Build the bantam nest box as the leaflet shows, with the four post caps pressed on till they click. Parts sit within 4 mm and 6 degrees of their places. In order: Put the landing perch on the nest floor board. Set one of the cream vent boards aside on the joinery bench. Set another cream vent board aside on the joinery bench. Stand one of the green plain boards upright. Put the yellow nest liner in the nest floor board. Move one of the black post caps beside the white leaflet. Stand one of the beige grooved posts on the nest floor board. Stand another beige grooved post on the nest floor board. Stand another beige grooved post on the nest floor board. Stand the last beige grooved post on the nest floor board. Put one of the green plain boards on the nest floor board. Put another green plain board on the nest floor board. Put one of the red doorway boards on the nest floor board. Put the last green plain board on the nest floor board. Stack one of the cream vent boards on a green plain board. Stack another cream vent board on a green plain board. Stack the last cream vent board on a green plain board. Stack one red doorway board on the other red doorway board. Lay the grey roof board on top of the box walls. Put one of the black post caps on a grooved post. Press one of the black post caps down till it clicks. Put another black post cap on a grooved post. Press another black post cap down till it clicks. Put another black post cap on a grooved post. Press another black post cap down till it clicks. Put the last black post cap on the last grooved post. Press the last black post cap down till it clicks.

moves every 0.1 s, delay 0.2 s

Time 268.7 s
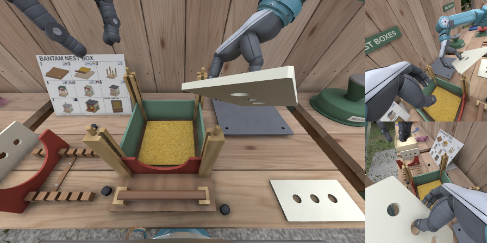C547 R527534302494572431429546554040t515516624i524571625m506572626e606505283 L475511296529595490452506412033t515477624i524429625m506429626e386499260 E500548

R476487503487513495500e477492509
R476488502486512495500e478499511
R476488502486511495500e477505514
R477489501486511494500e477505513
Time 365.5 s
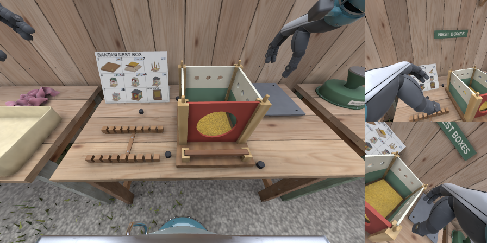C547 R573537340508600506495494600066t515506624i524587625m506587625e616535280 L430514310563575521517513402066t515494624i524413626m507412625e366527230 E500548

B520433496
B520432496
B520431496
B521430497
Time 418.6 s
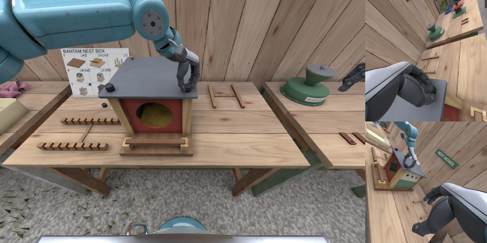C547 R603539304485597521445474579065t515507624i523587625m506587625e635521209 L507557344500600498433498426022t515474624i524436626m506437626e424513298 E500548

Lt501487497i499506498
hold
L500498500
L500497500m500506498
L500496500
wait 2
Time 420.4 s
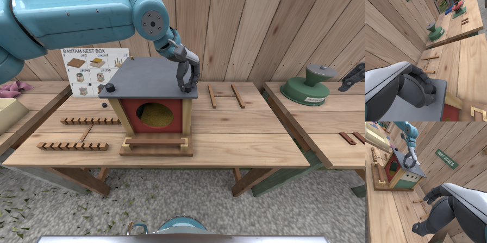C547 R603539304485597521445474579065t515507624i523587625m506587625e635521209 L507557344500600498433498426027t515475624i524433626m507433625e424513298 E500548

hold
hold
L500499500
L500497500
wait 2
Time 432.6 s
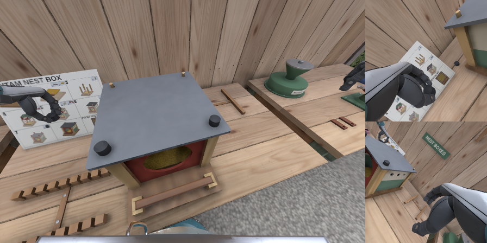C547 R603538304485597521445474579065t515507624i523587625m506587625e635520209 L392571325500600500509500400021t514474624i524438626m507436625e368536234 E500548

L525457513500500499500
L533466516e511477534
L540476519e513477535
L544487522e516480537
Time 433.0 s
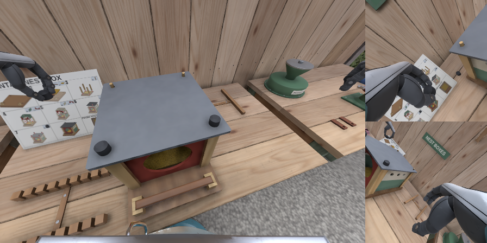C547 R603538304485597521445474579065t515507624i523587625m506587625e635520209 L400551329501600500509500400021t514474624i524438626m507437625e370530245 E500548

L546497523499500499500e518483536
L547500524
L546501524500500499500
L544504522
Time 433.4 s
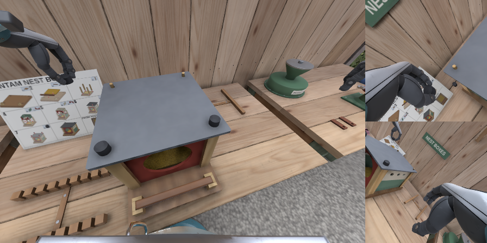C547 R603538304485597521445474579065t515507624i523587625m506587625e635520209 L418545338502600499510499400021t514474624i524438626m507437625e376521260 E500548

L539508519500500499500
L526513513
L513517507
L504513502
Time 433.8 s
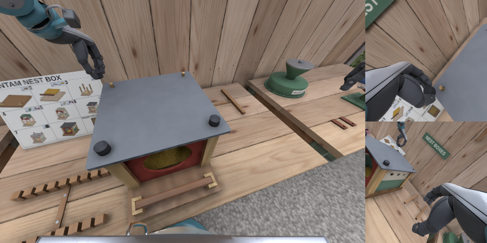C547 R603538304485597521445474579065t515507624i523587625m506587625e635520209 L436546347503600498510498400021t514474624i524438626m507437625e386517274 E500548

hold
hold
hold
L499503500
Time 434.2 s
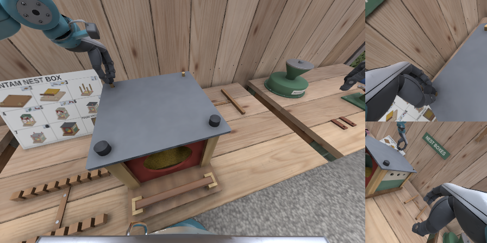C547 R603538304485597521445474579065t515507624i523587625m506587625e635520209 L440551349503600499510498400021t514474624i524438626m507437625e388518277 E500548

L499505500
L500506500
L500504500
L500504500
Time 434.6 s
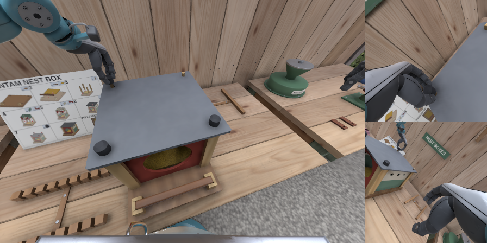C547 R603538304485597521445474579065t515507624i523587625m506587625e635520209 L440552349503600499510498400021t514474624i524438626m507437625e387519276 E500548

L500504500t502491498i499505498m499505499
hold
L500501500
L500500500t501493499i500504499m500503499
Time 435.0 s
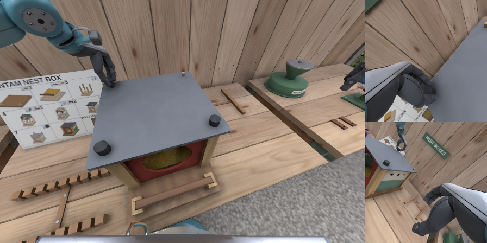C547 R603538304485597521445474579065t515507624i523587625m506587625e635520209 L440554349503600499510498400021t515474624i524439625m506437626e387520276 E500548

hold
Li500503499
L500502500e500497499
L500506500
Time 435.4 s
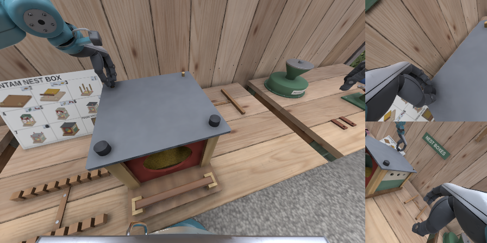C547 R603538304485597521445474579065t515507624i523587625m506587625e635520209 L440554349503600499510498400021t515474624i524439625m506437626e387520276 E500548

L500507500t500496499i499502499m500502499
Lt500501500i500501500m500501500
Li500499500m500499500
Lt500501500i500498500m500498500
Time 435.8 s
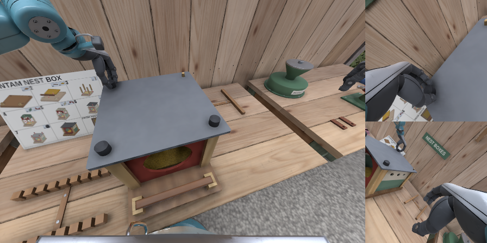C547 R603539304485597521445474579065t515507624i523587625m506587625e635520209 L440557349503600499510498400022t515474624i524438625m506437625e387520276 E500548

Lt500502500i500497500m500497500
Lt500503500i500497500m500497500
Lt500505500i500491500m500492500
Lt500503500
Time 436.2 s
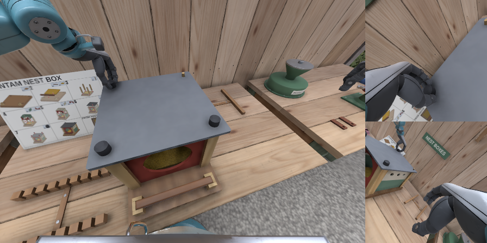C547 R603539304485597521445474579065t515507624i523587625m506587625e635520209 L440557349503600499510498400026t515476624i524436625m506434626e387520276 E500548

Lt500501500m500496500
Lt500499500
L500495500
L500488500
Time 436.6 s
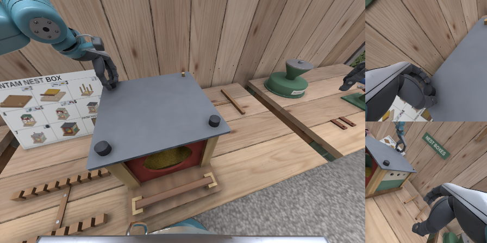C547 R603539304485597521445474579065t515507624i523587625m506587625e635520209 L440557349503600499510498400037t515480624i524428625m506428626e387520276 E500548

L500484504
L498486511
L497493515
L498502514
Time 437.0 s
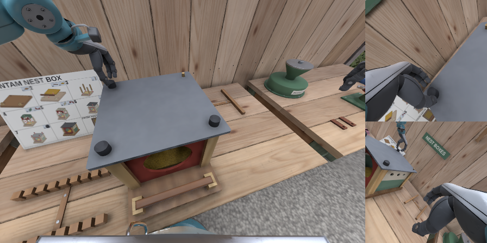C547 R603539304485597521445474579065t515507624i523587625m506587625e635520209 L440552350503600499510498400036t515479624i524427625m506428626e388519277 E500548

L499509509
L499511503
L499514501
L499517501
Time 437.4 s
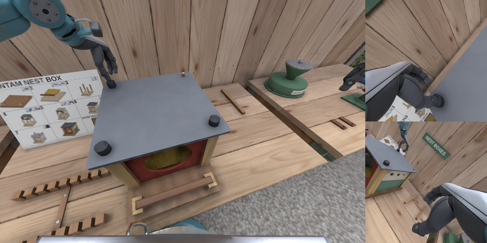C547 R603539304485597521445474579065t515507624i523587625m506587625e635521209 L439552355503600499510499400037t515480624i524427625m506428626e390518279 E500548

L499518501t501498500
Lt501497500
hold
L498518502
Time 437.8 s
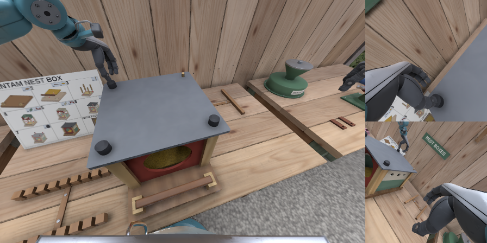C547 R603539304485597521445474579065t515507624i523587625m506587625e635521210 L439552355504600499509498400037t514480624i524427625m506428626e389519280 E500548

Lt502497501
L498516502
L498509501
L499501500
L500497494t502496501
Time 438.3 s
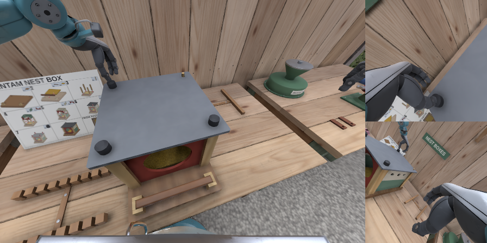C547 R603539304485597521445474579065t515507624i523587625m506587625e635521210 L439552355504600498509498400037t514480624i524427625m506428626e390519280 E500548

L502496486e494494491
L502500484t500499500e493497491
L502509488t499502499
L501515495
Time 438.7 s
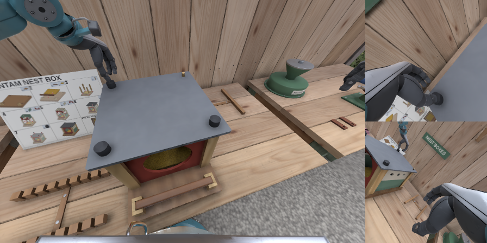C547 R603538304485597521445474579065t515507624i523587625m506587625e635520209 L439551352503600498510498400034t516476625i524427625m506428626e389518278 E500548

L500515499
L500509500
hold
L500501500
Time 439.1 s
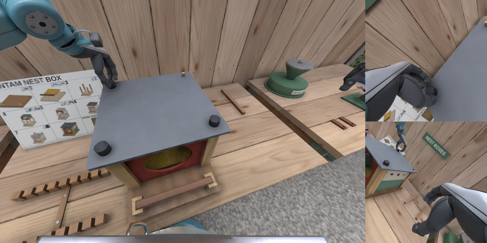C547 R603539304485597521445474579065t515507624i523587625m506587625e635520209 L440556349503600499510498400035t516478624i524427625m506428626e387520276 E500548

Lt499498500i499502500m500503499
Lt499496500i499505500m500506499
Lt500496500m500505500
Lt500496500i500505500m500504500
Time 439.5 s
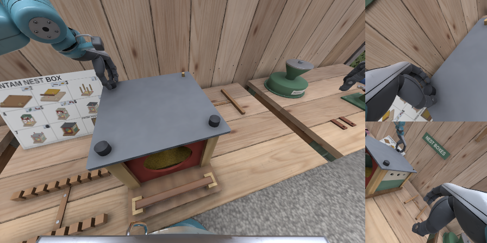C547 R603539304485597521445474579065t515507624i523587625m506587625e635520209 L440557349503600499510498400035t515478624i524428625m506428625e387520276 E500548

Lt500496500i500504500m500504500
Lt500501500i500504500m500505500
Lt500502500i500505500
Li500505500m500499500
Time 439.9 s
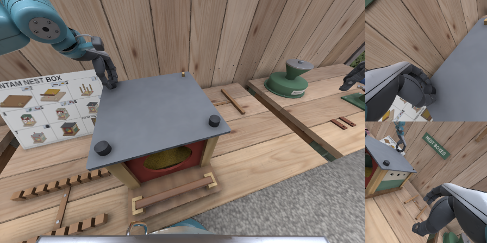C547 R603539304485597521445474579065t515507624i523587625m506587625e635520209 L440557349503600499510498400025t515474624i523434625m506434625e387520276 E500548

Li500505500
Lt500495499i500501499m500502499
Lt501491499i500502499m500505499
Lt501493499
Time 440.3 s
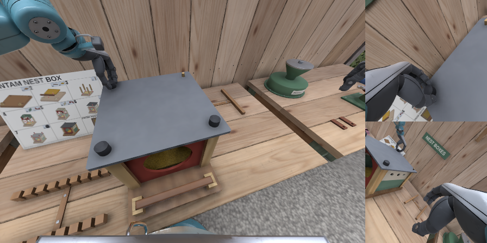C547 R603539304485597521445474579065t515507624i523587625m506587625e635520209 L440557349503600499510498400024t515476624i524438626m506435625e387520276 E500548

Li499503499
L500499500t500493499i499504499m500504499
L500498500t500492498i499505498m500505498
L500497500
L501496500t501490498i499506499m500506498
Lt501489498i499506499
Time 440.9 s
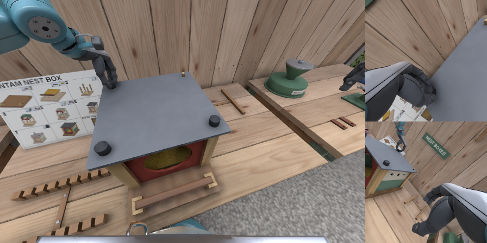C547 R603539304485597521445474579065t515507624i523587625m506587625e635520209 L440557349503600498510498400021t515474624i524438625m506437625e387520276 E500548

Lt501487497m500507497
L500498500t501486497i499507498m499508497
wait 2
L500500500t502475491i498512495m500513494
L500502500t502475492i498512496
L500502500t501492498i499504499m500504498
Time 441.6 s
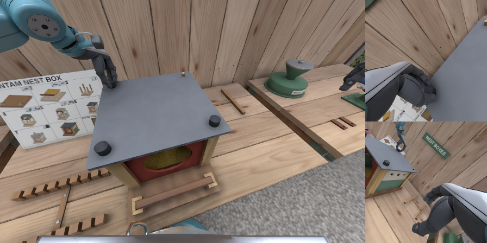C547 R603539304485597521445474579065t515507624i523587625m506587625e635520209 L440556349503600499510498400020t515474625i524439626m506438626e387520276 E500548

Lt500501500i500499500m499499500
Lt500502500i500498500m499498500
Lt500502500i500498500m500498500
Lt500502500i500497500m500498500
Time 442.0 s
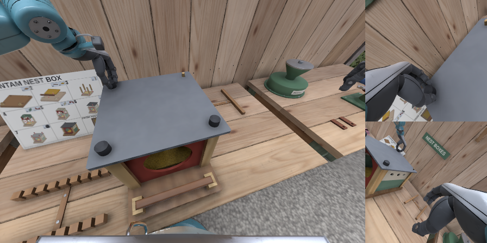C547 R603539304485597521445474579065t515507624i523587625m506587625e635520209 L440557349503600499510499400022t515474625i524438626m506437626e387520276 E500548

Lt500505500i500493500m500493500
Lt500505500i500492500m500492500
Lt500502500m500494500
hold
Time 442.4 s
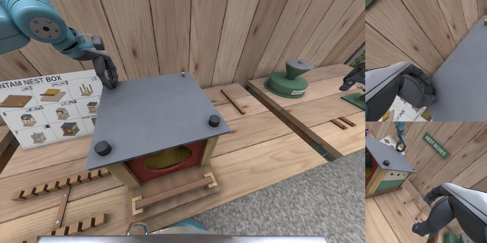C547 R603539304485597521445474579065t515507624i523587625m506587625e635520209 L440557349503600499510498400031t515479625i524432625m506431626e387520276 E500548

Lt500499500
L500498500t500499500
L500497500
L500497500
hold
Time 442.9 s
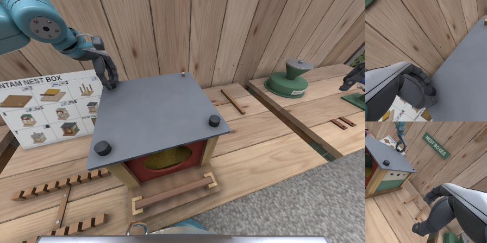C547 R603539304485597521445474579065t515507624i523587625m506587625e635520209 L440556349503600499510498400036t515479625i524428626m506427626e387520276 E500548

hold
hold
L500502500
L500504500t500497500i500503500m501503500
Lt500494500i500506500m501506500
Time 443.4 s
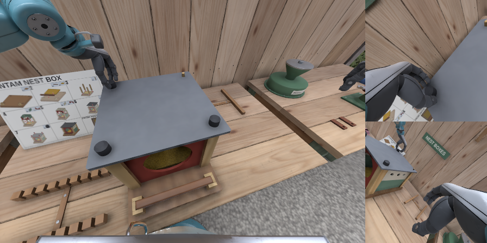C547 R603539304485597521445474579065t515507624i523587625m506587625e635520209 L440556349503600499510498400036t515479625i524428626m506427626e387520276 E500548

hold
Lt500495500i500506500m500506500
Lt500501500i500506500m500506500
Lt500501500i500506500m500506500
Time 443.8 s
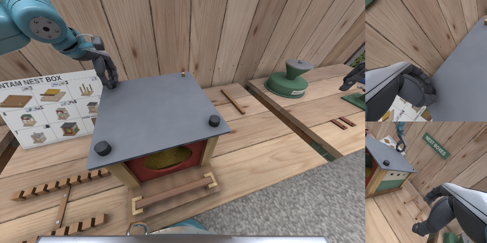C547 R603539304485597521445474579065t515507624i523587625m506587625e635520209 L440557349503600499510498400027t515475625i524433626m507432626e387520276 E500548

Li500506500m500501500
Lt500496499i499502499m500502499
Lt501490498i499502499m499504498
Lt501488497i499503498m499506497
